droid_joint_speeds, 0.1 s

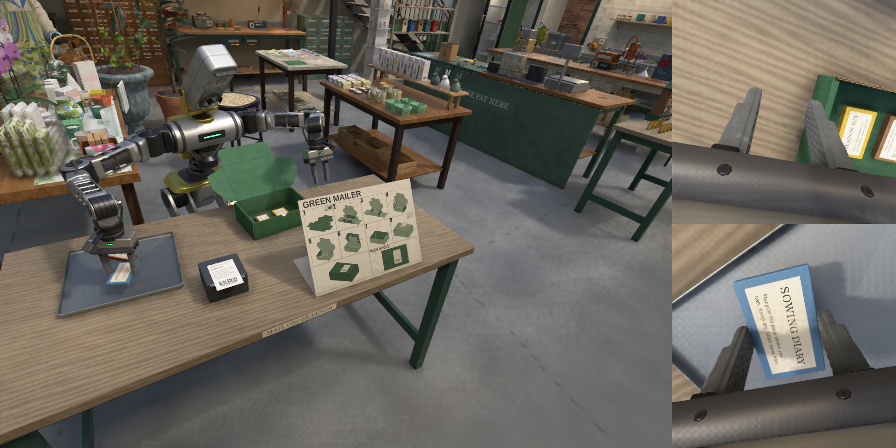R joints 85 69 -79 70 -97 92 37, 479 -516 66, 7 -5 -100, -59 -81 0, 57. L joints 99 45 -83 90 -94 89 37, 543 219 161, 30 -4 -95, -15 -99 0, 40. Torso joints 299. Base. Camera 1441 -653 806, -56 61 -56, 70 71 7

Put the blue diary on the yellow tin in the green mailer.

[0.50, -0.13, -0.30, 0.62, 0.21, 0.29, 0.58, 0.57, -0.01, -0.01, 0.03, -0.01, -0.01, 0.02, -0.01, 0.64, -0.004, 0.000, 0.000, 0.00]
